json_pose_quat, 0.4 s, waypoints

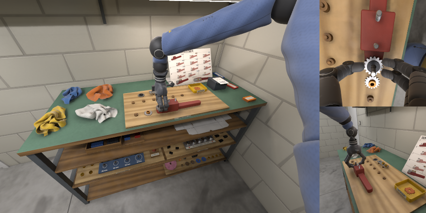R 752 -90 47, 1 0 -100, -99 -16 -1, 41, tips 0 -32 159, 15 31 161, -15 32 161. Camera 143 -14 511, 79 -9 -60, -12 -99 0
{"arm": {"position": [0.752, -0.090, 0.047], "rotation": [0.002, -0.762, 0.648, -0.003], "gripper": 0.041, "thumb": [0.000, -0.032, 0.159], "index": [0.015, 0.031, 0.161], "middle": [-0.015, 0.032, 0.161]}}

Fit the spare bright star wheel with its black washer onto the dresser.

{"arm": {"position": [0.752, -0.091, 0.045], "gripper": 0.026, "thumb": [0.000, -0.025, 0.156], "index": [0.015, 0.026, 0.159], "middle": [-0.015, 0.027, 0.159]}}
